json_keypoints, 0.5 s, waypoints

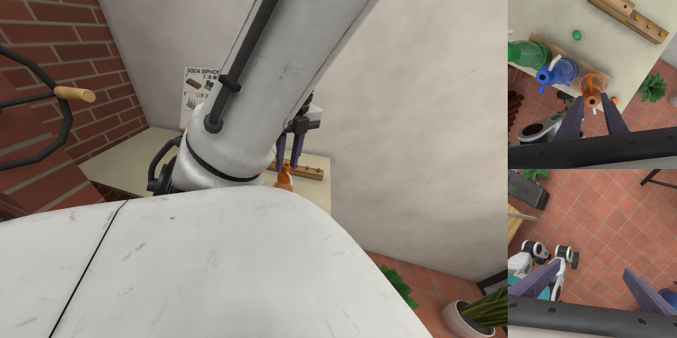R 264 -352 298, 0 0 -100, 0 -100 0, 128. L 257 463 229, 0 1 -100, 99 13 0, 36. Base. Head 79 38. Camera 86 85 533, 15 77 -62, 98 -19 0
{"right": {"points": [263.9, -351.9, 418.3, 263.9, -277.9, 298.3, 264.0, -425.9, 298.3]}, "left": {"points": [256.8, 461.7, 348.9, 284.5, 466.1, 228.9, 229.1, 459.0, 228.8]}, "base": [0.0, 0.0, 0.000], "head": [1.380, 0.669]}

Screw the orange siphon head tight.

{"right": {"points": [264.1, -351.9, 418.1, 264.1, -277.9, 298.1, 264.2, -425.9, 298.0]}, "left": {"points": [257.4, 461.8, 350.0, 272.9, 485.2, 230.0, 240.6, 439.6, 230.0]}, "base": [-0.1, 0.0, 0.000]}
